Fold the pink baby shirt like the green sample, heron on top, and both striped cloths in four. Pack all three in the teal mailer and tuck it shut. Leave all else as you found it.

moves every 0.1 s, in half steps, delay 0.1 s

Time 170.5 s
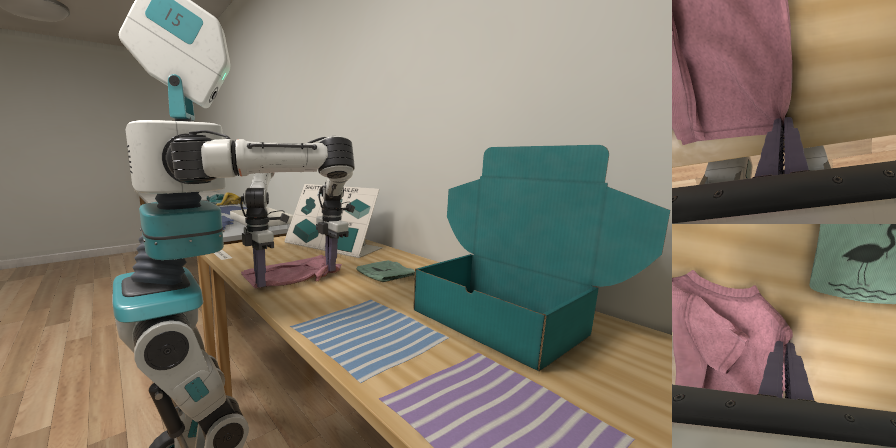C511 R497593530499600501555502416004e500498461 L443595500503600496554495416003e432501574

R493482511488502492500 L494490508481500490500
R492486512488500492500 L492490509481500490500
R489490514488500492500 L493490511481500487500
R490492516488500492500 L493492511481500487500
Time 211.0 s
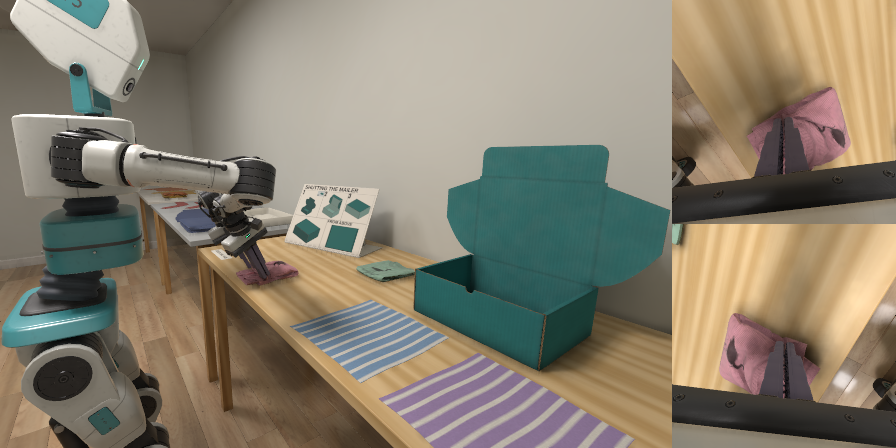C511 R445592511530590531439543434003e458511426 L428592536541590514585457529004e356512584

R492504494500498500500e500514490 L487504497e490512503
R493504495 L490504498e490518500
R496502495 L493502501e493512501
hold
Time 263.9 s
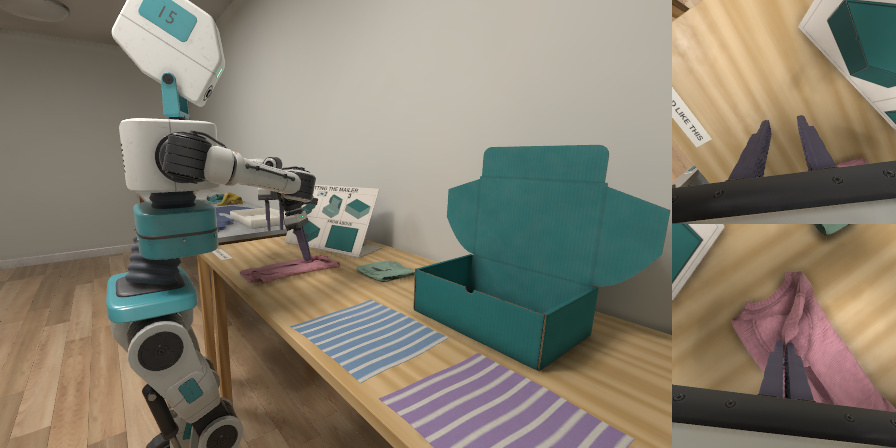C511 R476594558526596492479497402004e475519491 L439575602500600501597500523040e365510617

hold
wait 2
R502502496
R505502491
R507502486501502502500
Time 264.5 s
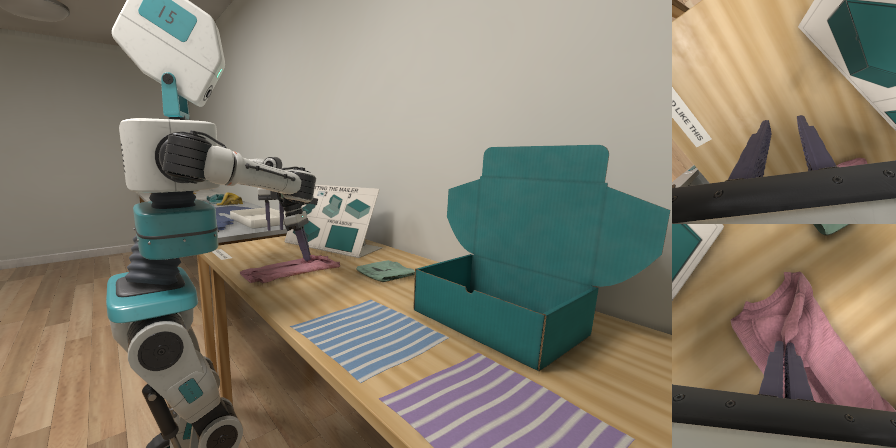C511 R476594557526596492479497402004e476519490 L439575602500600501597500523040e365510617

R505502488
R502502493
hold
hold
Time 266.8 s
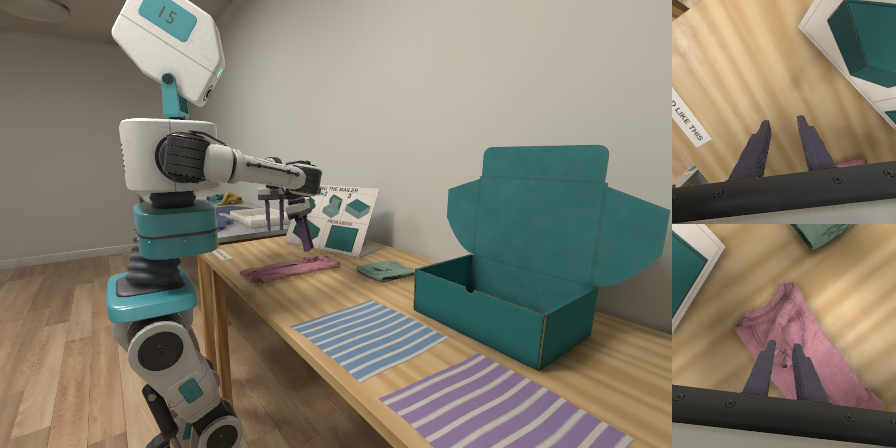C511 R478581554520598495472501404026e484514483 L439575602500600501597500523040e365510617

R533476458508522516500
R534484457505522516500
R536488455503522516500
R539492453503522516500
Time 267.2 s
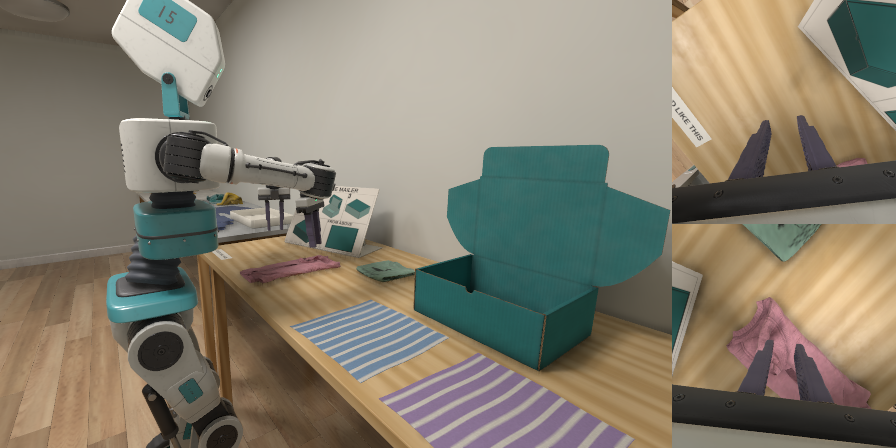C511 R486576544508600499457502410032e491514470 L439575602500600501597500523040e365510617

R542494453503522516500
R546496452501522514500
R547496454499520514508
R535498464499514511500
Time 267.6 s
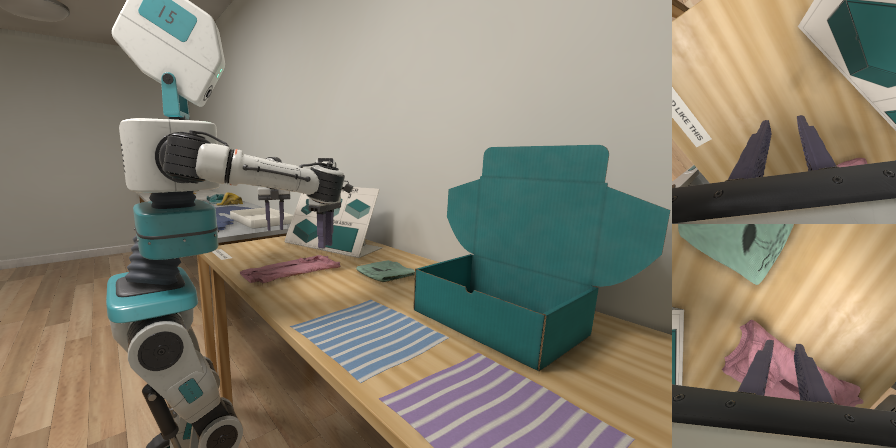C511 R495575534496600500442498419032e495515458 L439575602500600501597500523040e365510617

R521498478499510506500
R510500490500504503500
hold
hold
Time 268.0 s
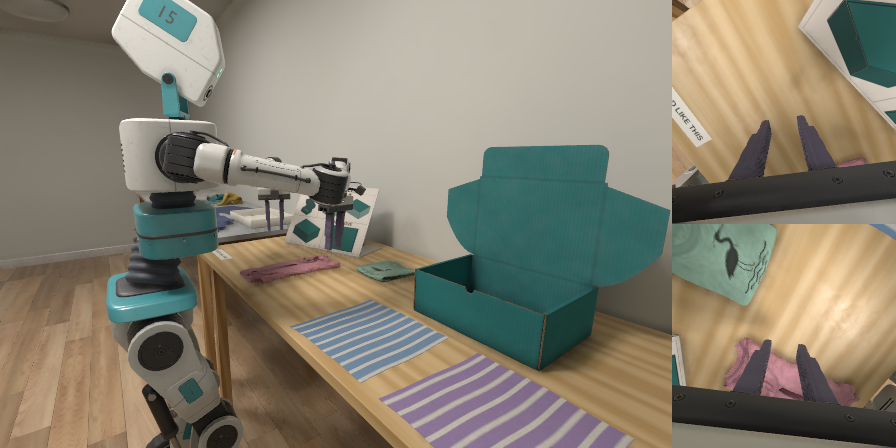C511 R499575529492600501437495422040e496515455 L439575602500600501597500523040e365510617

hold
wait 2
R501500504500502500500 L508500494500498500500
R502500509500504500500 L520500486498496501500
R503502516500506503500 L538500474496494501500
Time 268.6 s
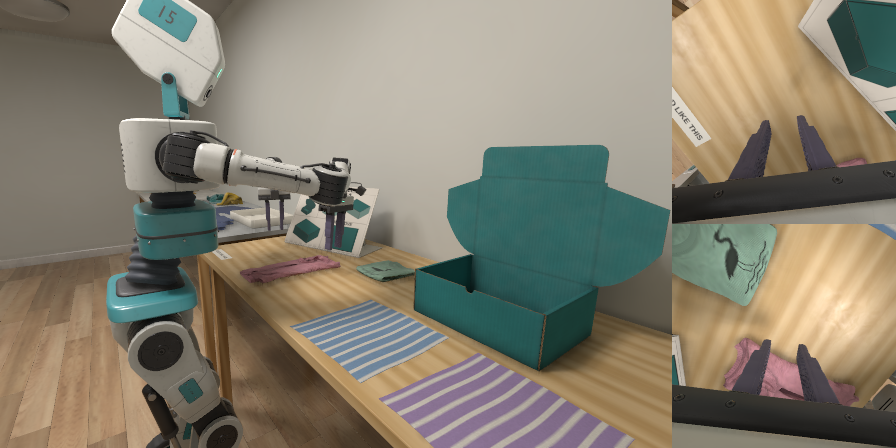C511 R499575530492600501437495423040e496515456 L440575601500600501597500524040e368511617

R502504522501508504500 L555502463493492501500
R502504524501508504500 L562504459494492502500
R503506526500508503500 L562504459494492502500
R502506527500508503500 L561506461493492501500
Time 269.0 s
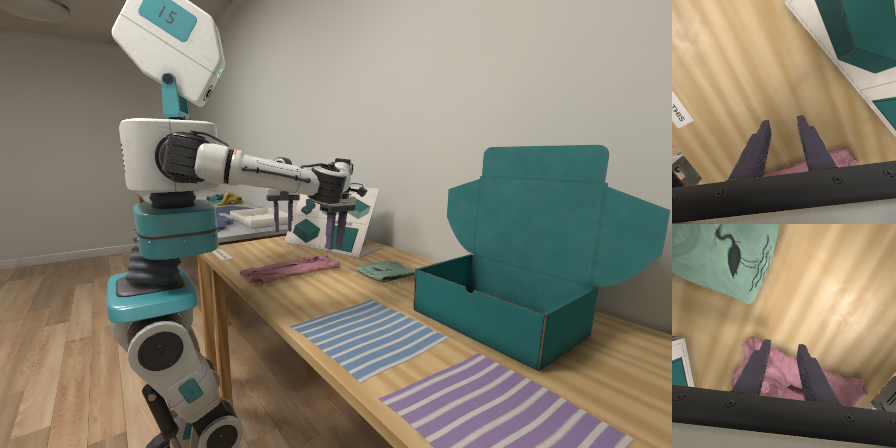C511 R500575534489599501433494426040e495516459 L450575594498600497596503528040e378512615

R503506526500506503500 L562506462493490501500
R505506525500506503500 L563506464494492502500
R505508525500506503500 L565508465494492502500
R503510526500506503500 L563510467494492502500
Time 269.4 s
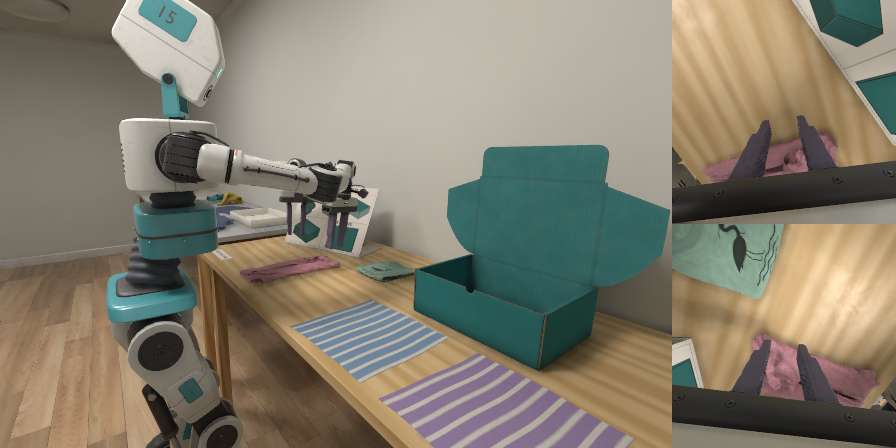C511 R501577540486599501429491430040e492515467 L465576584496599491593507535040e397514606

R504510527500506503500 L563512469494492502500
R506510526500506503500 L566514470494494502500
R506512523498506501500 L562514472496494501500
R504510517498504501500 L546510478497496500500
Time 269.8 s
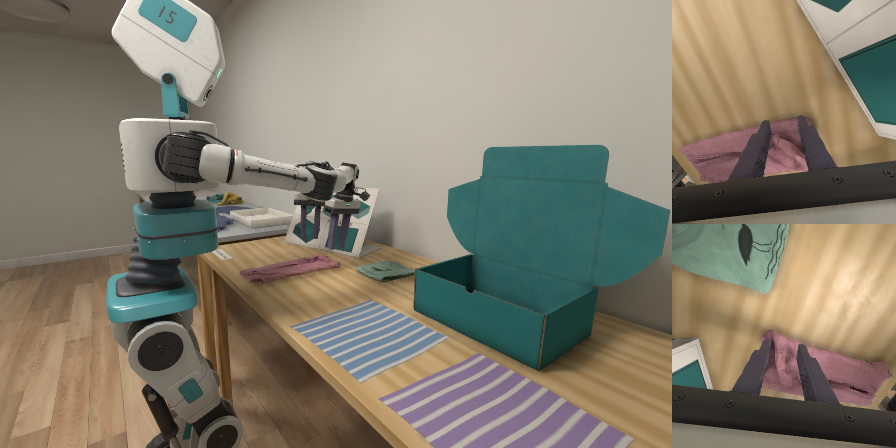C511 R502579546484599501426489433040e488515475 L479579577494599485591512540040e411515596

R502506512 L528506487497498500500
L512504496499498498500
L504502499
hold
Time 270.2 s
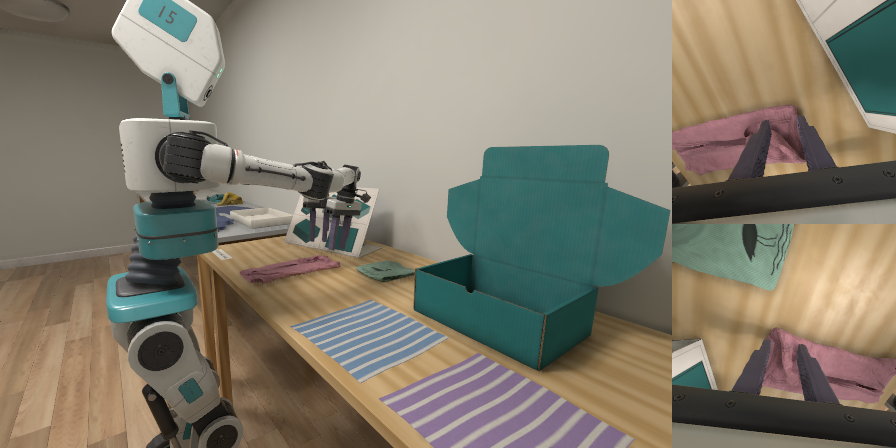C511 R502581548483599501426488434040e487515477 L485581574494598483590513541040e414515592

hold
R498508501500502500500 L500508500
R500518503498504501500 L501516502500498500500
R500528503498506501500 L503526500501496502500
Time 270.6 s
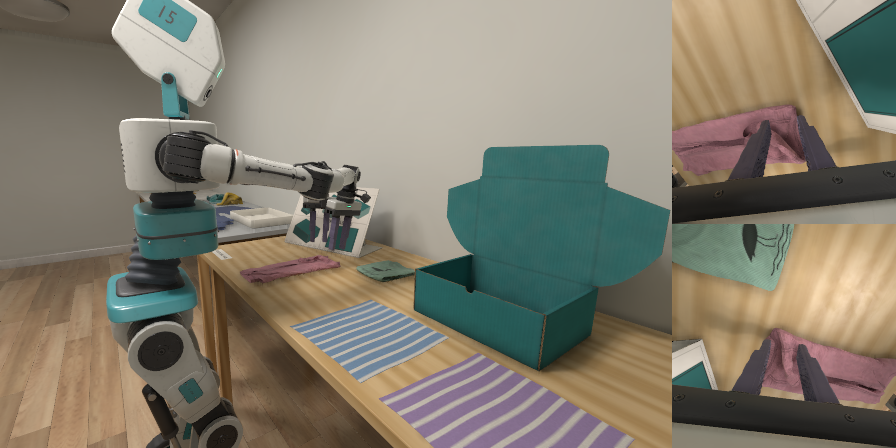C511 R502582548483599501425488435040e487515478 L485582574494598484590512542040e414516592

R501534504500506500500 L504534499501494502500
R501538504500506500500 L504538499501494502500
R499538506498506501504 L503536500500494500503
R499530506497506500500 L503528500500496500500
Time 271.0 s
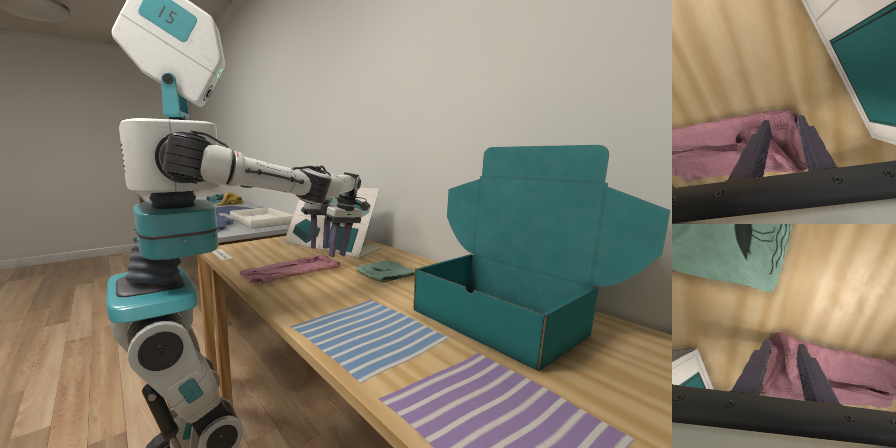C511 R502590549482598501422487439040e484519480 L486589574494599484588513545040e415519590

R500520503499504498500 L501520502500496500500
R501510502 L502512499
L500504500500500500503
hold
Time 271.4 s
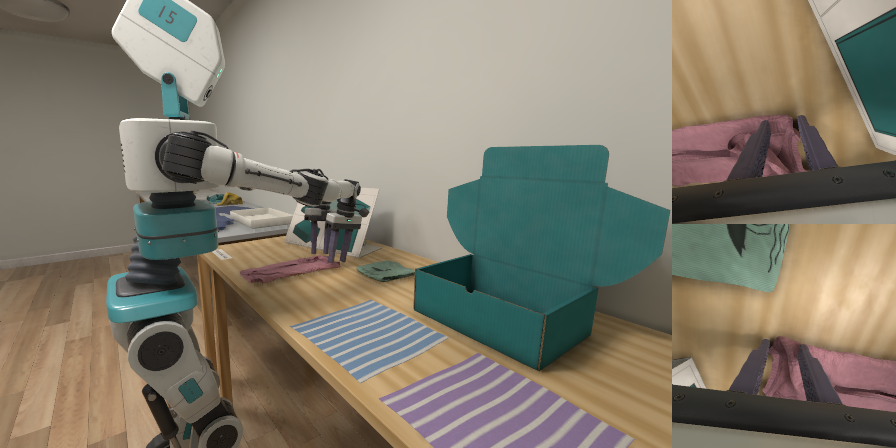C511 R502593550483598501420486441044e483519481 L486593574494598484587513547043e415520589

hold
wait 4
R500502500
R500504500 L500504500
R499506498 L500506500
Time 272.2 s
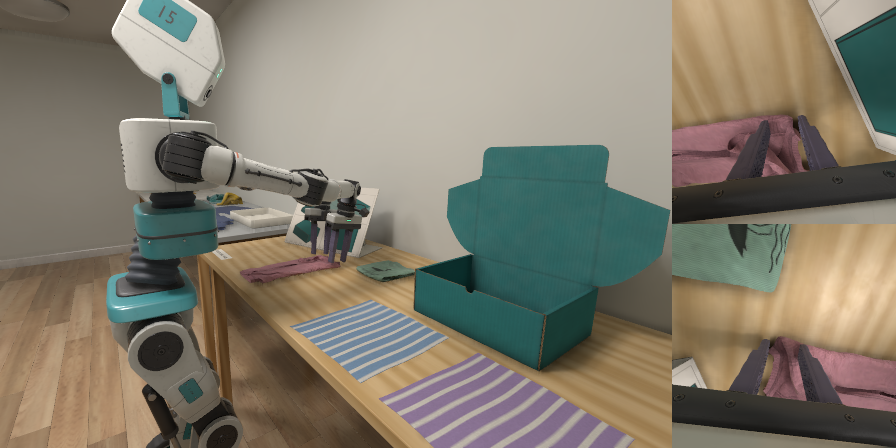C511 R502593550483598501420486441044e483519481 L486593574494598484587513547043e415520589

R499508498 L500510500
R500510500500502500500 L500512500
R500512500 L500512500
R500512500 L500512500
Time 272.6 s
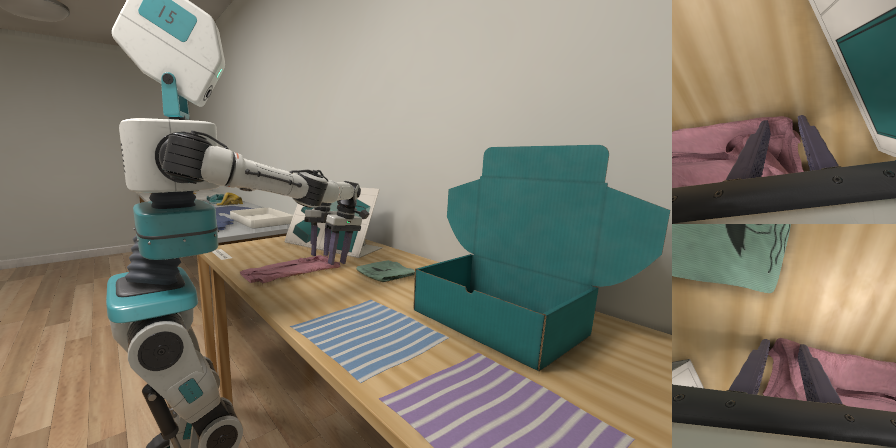C511 R502595550483598501420486442044e483521481 L486595574494598484587513547043e415521588

R500512500 L500512500
R500510500 L500512500500498500500
R500508500 L500510500
R500510500501500502500 L499510498
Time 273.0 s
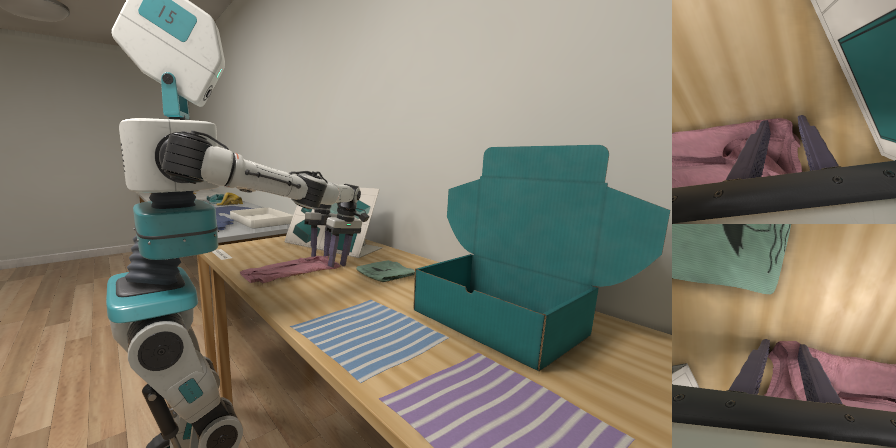C511 R502597550483599501420487442044e482521482 L486597574494598484587513548043e415522588

R500502500500500500500 L500502500
hold
hold
hold
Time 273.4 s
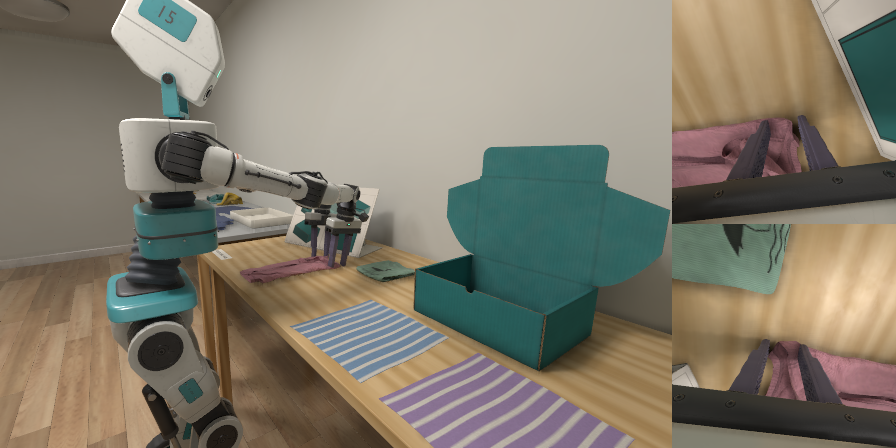C511 R502597550483599501420487442044e483521481 L486597574494599484587513548043e415522588

hold
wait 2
R498502501501500502500 L499502498
hold
R498504501 L499504498
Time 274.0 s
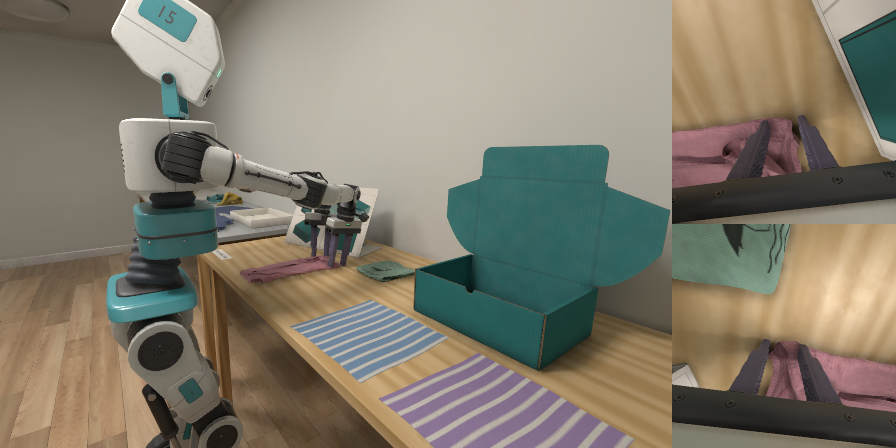C511 R502597550483598502420487442044e483521481 L486597574494599484587513548043e415522588

R498504501498500501493 L499504498500500500494
R497504500 L497504497
R496504498500500500490 L496504495498500501489
R495504497 L495504497
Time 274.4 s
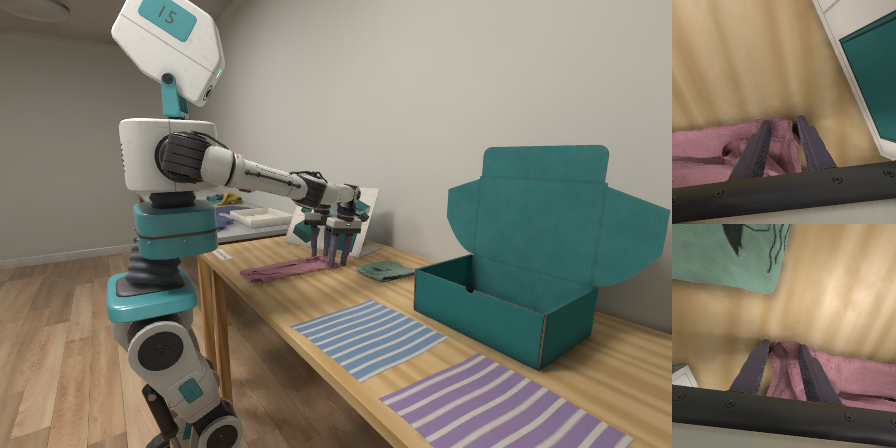C511 R502597550483599501420487442034e483521481 L486597574495599484587512548033e415522589

R495504497501500502492 L493502495498502501495
R493504495 L492502496
R492502496498500501496 L495502497500500500493
R492504496 L495502497
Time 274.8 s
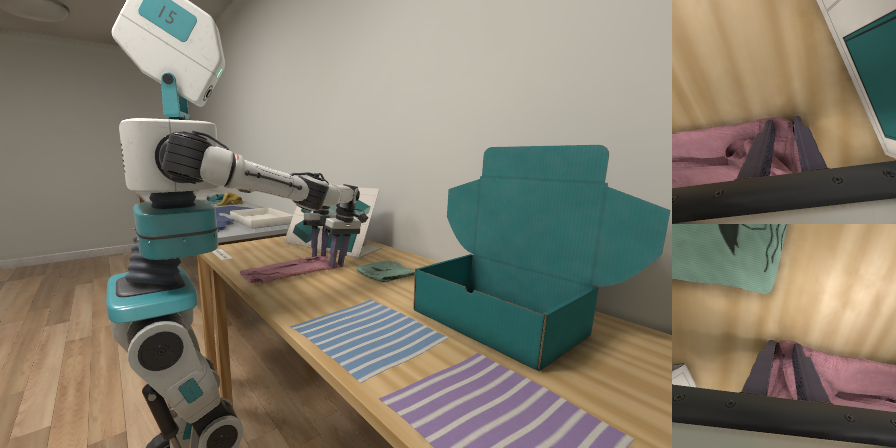C511 R501597549483599502420487442024e484522479 L485598574495599484587512548022e414522590

R492504496498498501494 L495502497500500500496
R493504495 L495502497
R495504497501500502495 L496502498498500501495
R493504495 L495502497
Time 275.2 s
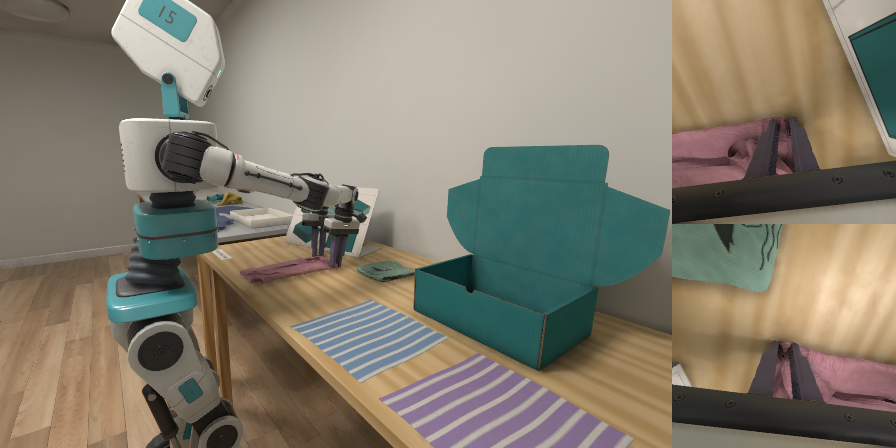C511 R500598548483598502420487441014e484523478 L484598573494599484587513548013e413523590

R495504497498500501495 L496502498500500500496
R493504495498500501500 L496504498
R495502497500500500497 L494504499500500500497
R496504495 L493504498
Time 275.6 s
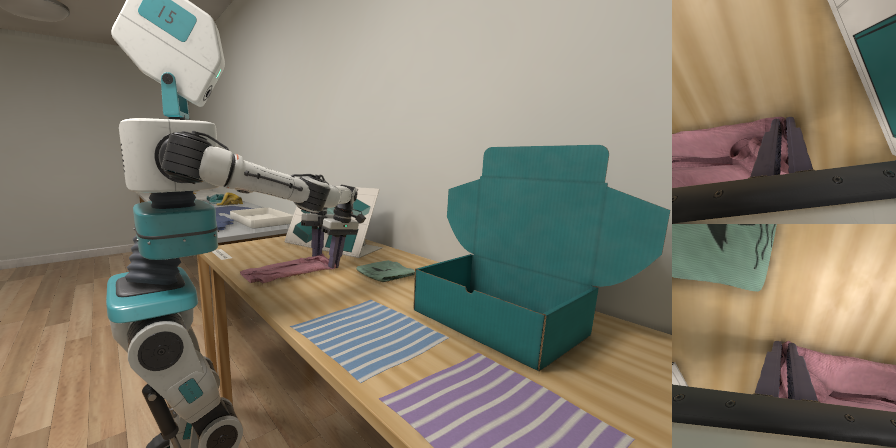C511 R499598548482598502420487441007e485523476 L483598572495599484587512547006e412523591

R497504497 L496504498
R496504495 L496504498
R496504495 L495504497
R497506497 L496504498501500502490
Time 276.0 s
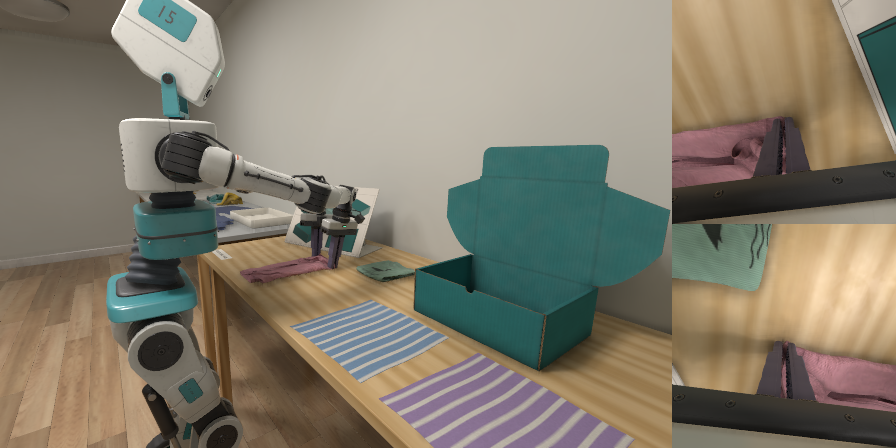C511 R498598547482598502420487441007e486524475 L482598572495599484587512547006e411523592

hold
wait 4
R499502498 L498500501
R499494498 L498492501
R499478498500500497500 L498478501502498499500
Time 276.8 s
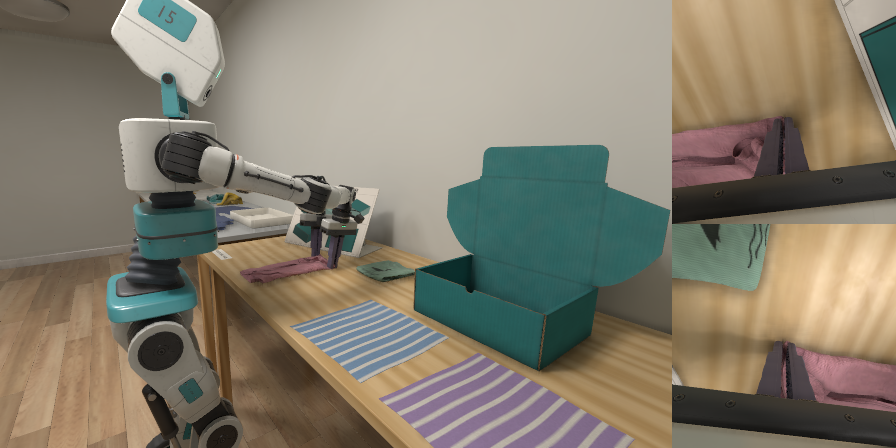C511 R498598547482598502420487441007e486523475 L481597572494599484587513547004e411523592

R497464500 L497464500
R496460498500500497500 L496460498500500497500
R496460498502500496500 L497460497502502496500
R495462497502500496500 L495462497502500496500
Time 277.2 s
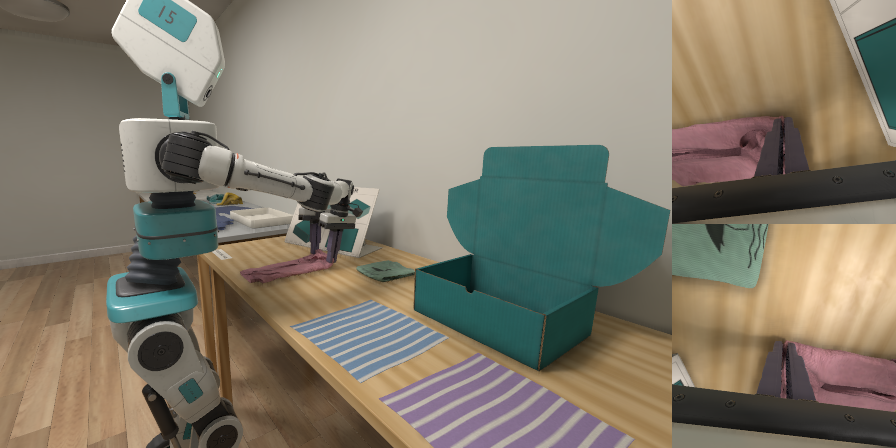C511 R497590546485599502420489441007e489520472 L481590571496599485587511548004e409520596

R495462497502498496500 L493462495502500496500
R492462496505496496500 L492462496502500496500
R491462495505496496500 L491462495503502495500
R489462493503498495500 L489464493503502495500
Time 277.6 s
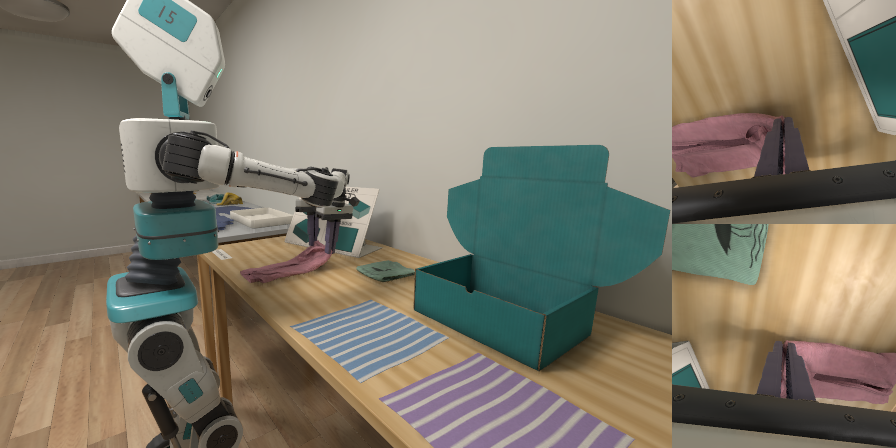C511 R495582546488599505421494440007e491518468 L479581571500599487588506548004e406517599

R489464493503498495500 L489464493503502495500
R486466493503498495500 L489464493503502495500
R486466493505498493500 L486466493505502493500
R486464493505498493500 L485466491505500493500
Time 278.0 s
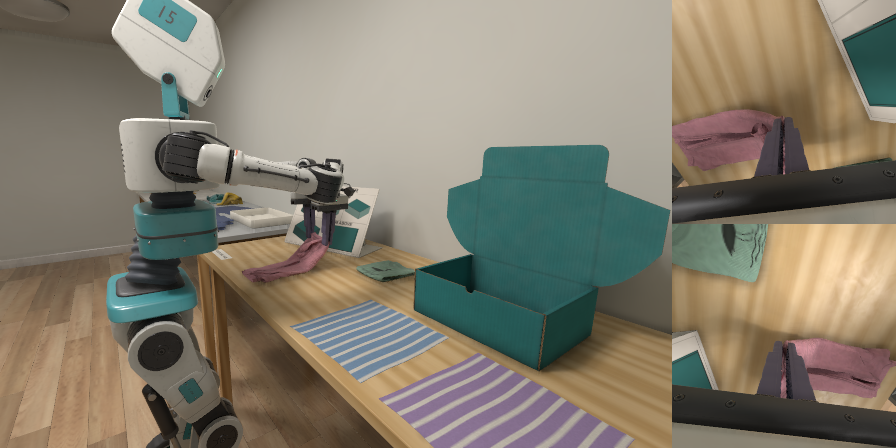C511 R493574544493599508421499438007e493515464 L477573569505599490588500547004e403514603

R487466490505498493500 L485468491505500493500
R489476493503498495500 L489476493503502495500
R495488497502500496500 L493486495503502497500
R497494500 L499494498502500499500
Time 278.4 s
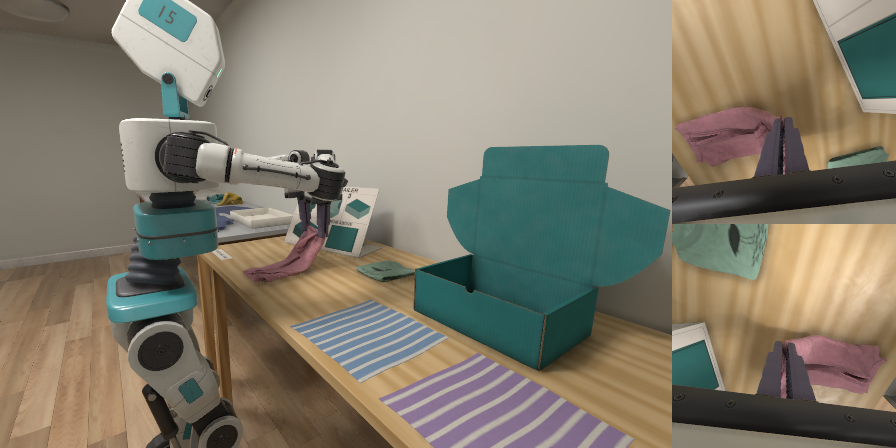C511 R490567543498599511422505437007e495513461 L474567567510599493589494546004e401512605

hold
L500500500
hold
hold
hold
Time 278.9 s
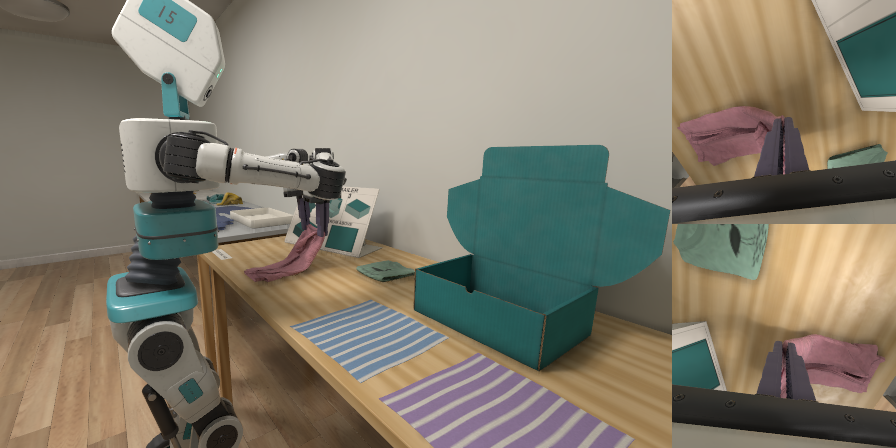C511 R490567543498599511422506438007e495513461 L474567567510599494589494546004e401511605

hold
B499500500
B491500500
B478500500
B463500500
B451500500
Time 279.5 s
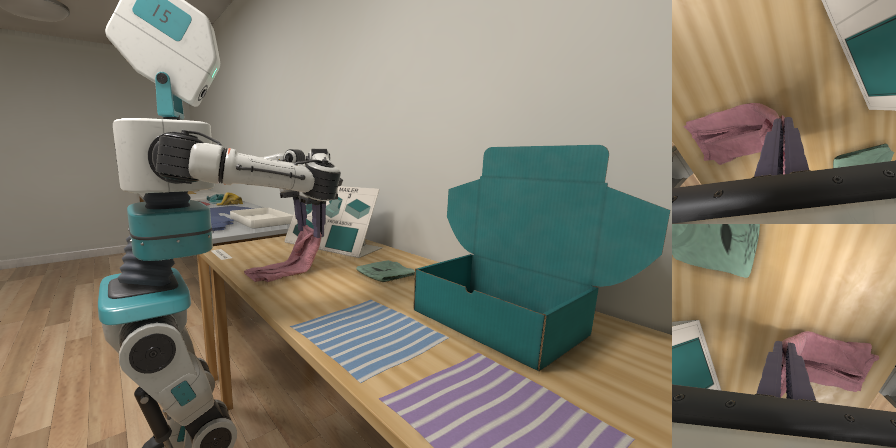C511 R483567538498599511422505438007e487513457 L466567563510599494589494546004e393511600

B446500500
B447500500
B454500500
B465500500
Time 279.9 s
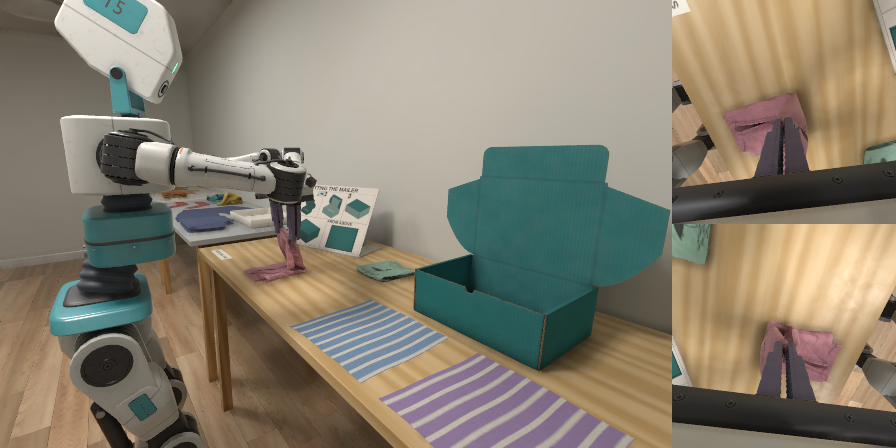C511 R462567526499599511422506438007e468513444 L446566550510599494589494546004e373511588

B479500500
hold
hold
hold
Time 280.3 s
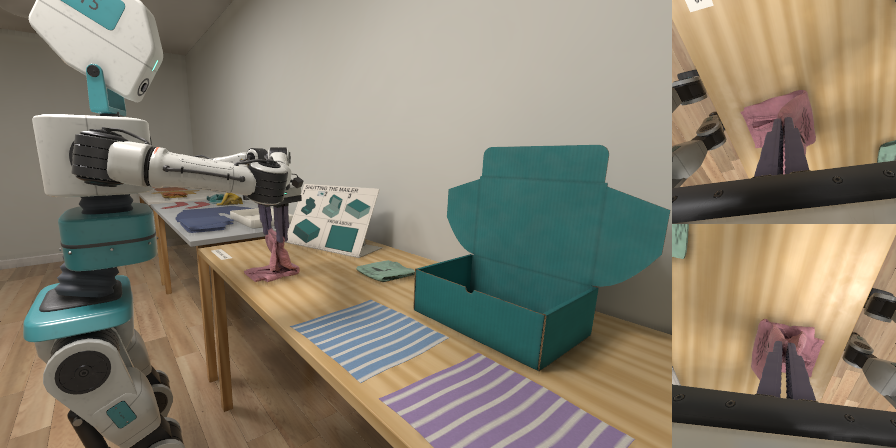C511 R458567523499599511422506438007e463513441 L442567548510599494589494546004e369511585

hold
hold
hold
hold
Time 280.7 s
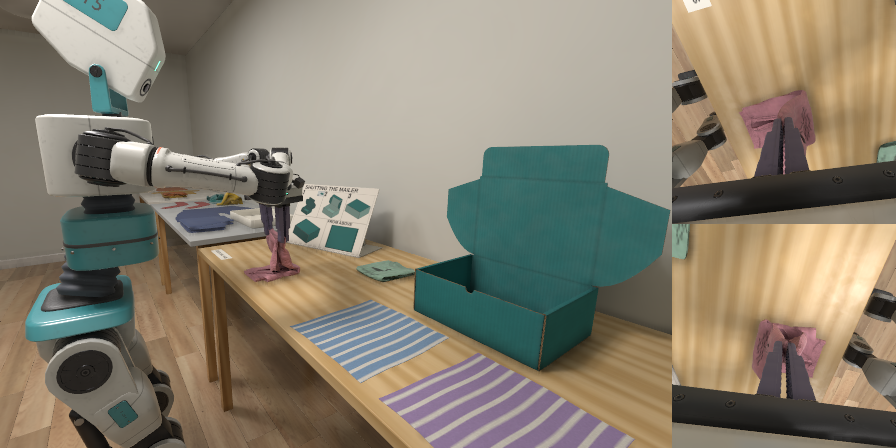C511 R458567523498599511422506438007e463513442 L442567548510599494589494546004e369511585

hold
hold
hold
hold
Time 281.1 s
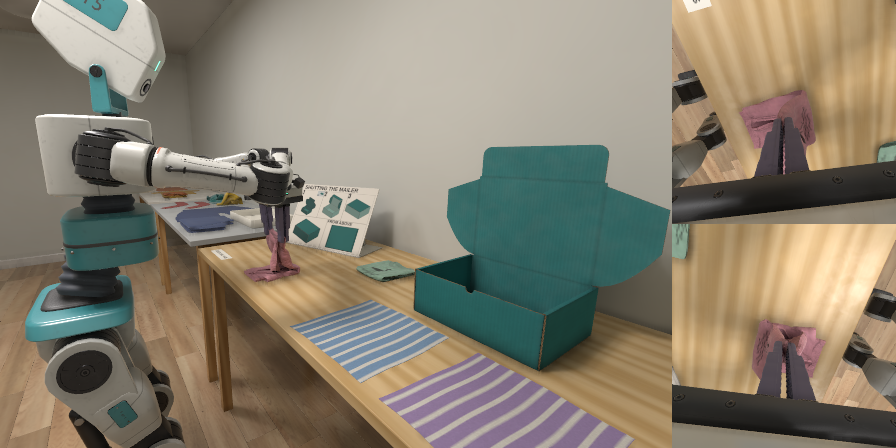C511 R458567523498599511422506438007e463513442 L442567548510599494589494546004e369511585

hold
hold
hold
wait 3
B502500500
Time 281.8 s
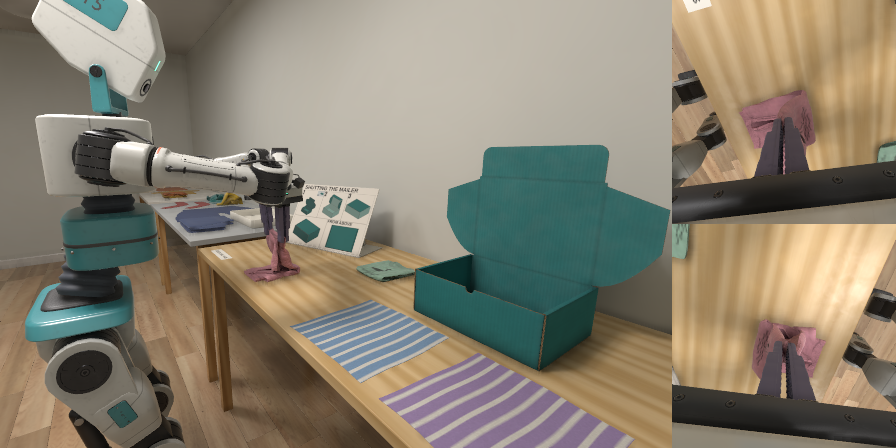C511 R458567523498599511422506438007e463513442 L442567548510599494589494546004e369511585

B510500500
B524500500
B538500500
B546500500
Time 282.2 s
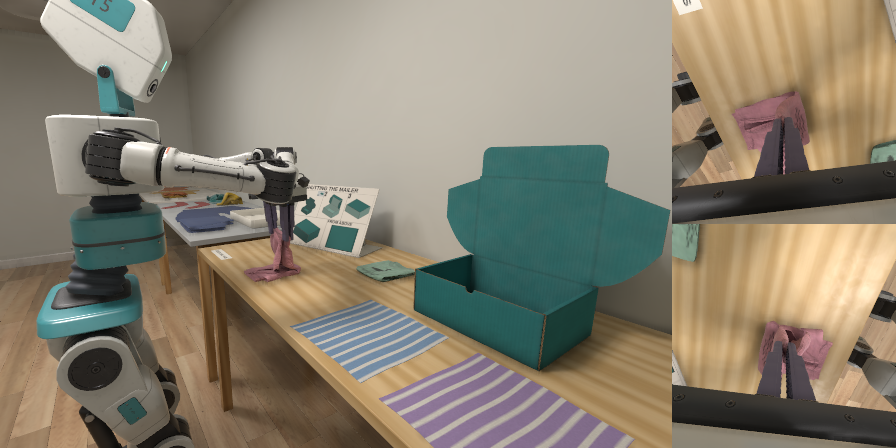C511 R466567528499599511422506438007e471513447 L450566553510599494589493546004e377511590

B543500500
B532500500
B515500500
hold
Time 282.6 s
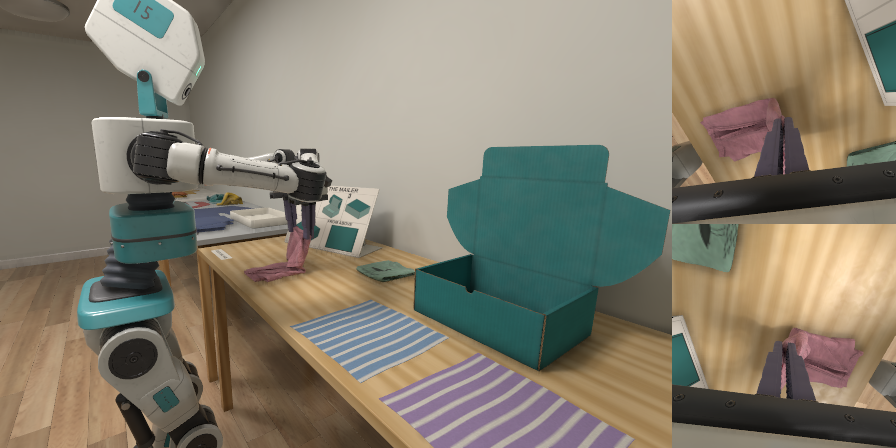C511 R479567536498599511422505438007e483513454 L463567560510599494589494546004e389511597

hold
hold
hold
hold
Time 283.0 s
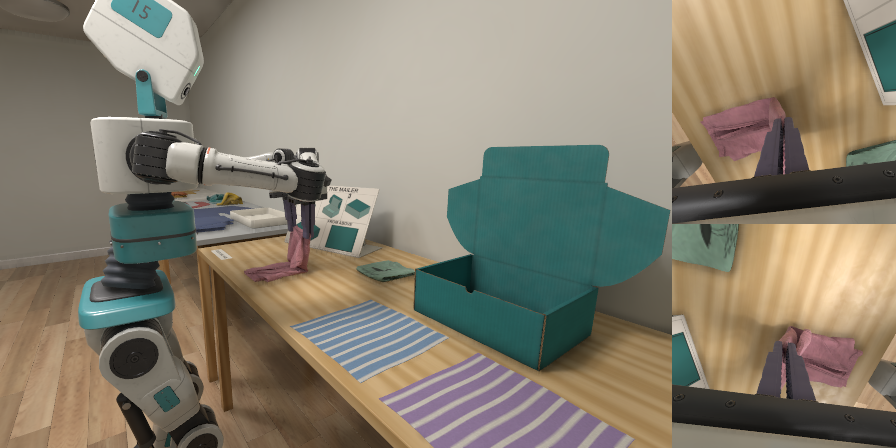C511 R478567535498599511422506438007e483513454 L462567560510599494589494546004e389511597

hold
hold
hold
hold
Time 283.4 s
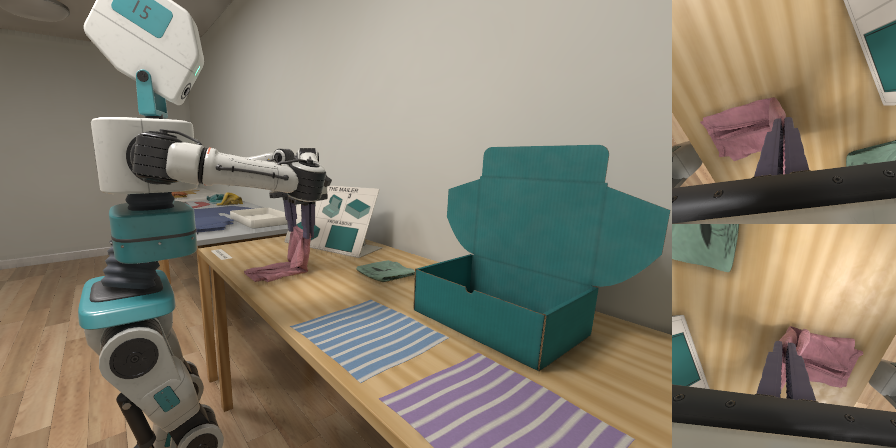C511 R478567535498599511422506438007e483513454 L462567560510599494589494546004e389511597

hold
R505500503 L505500503
R515502509 L515502509
R525504515 L525504515
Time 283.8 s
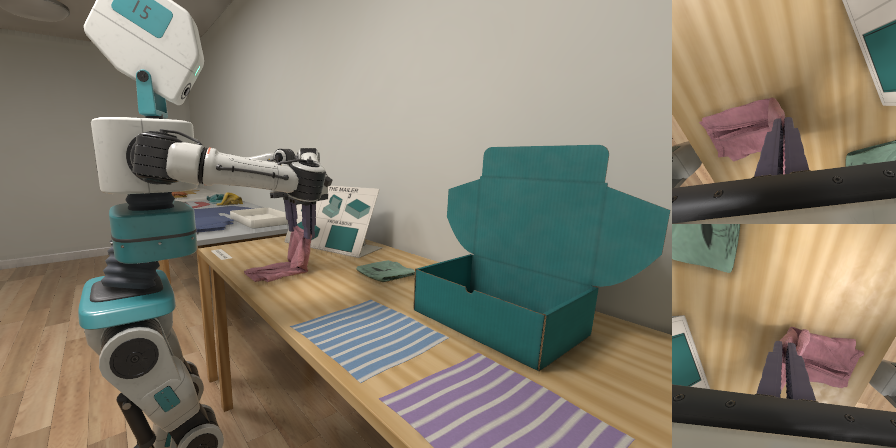C511 R480567536498599511422506438007e483513455 L464567561510599494589494546004e390511597

R535506521502500499500 L535506521
R538510521 L536510522
R534514519 L535514521
R528518518 L531518519502500499500
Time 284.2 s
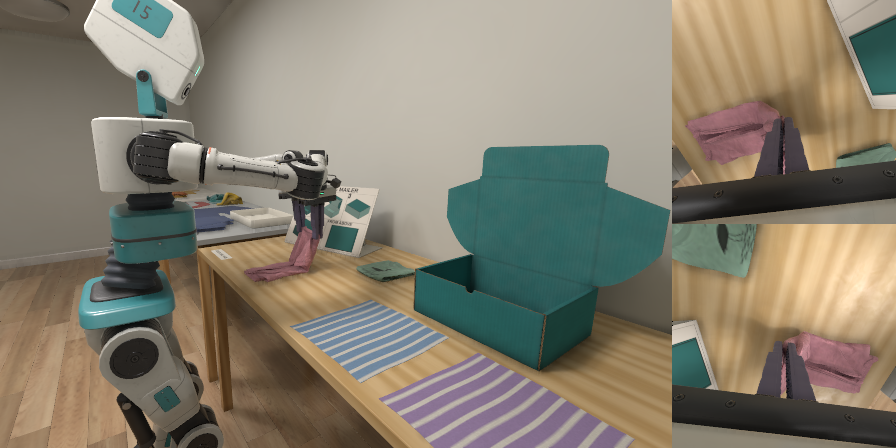C511 R487569540499599511422506438007e482512458 L471569565510599494589494546004e394511594

R525522518 L525522515
R524528514500500500500 L521530514
R520534512500502500500 L521536514500500500500
R519540510500502500500 L520540512498498501500
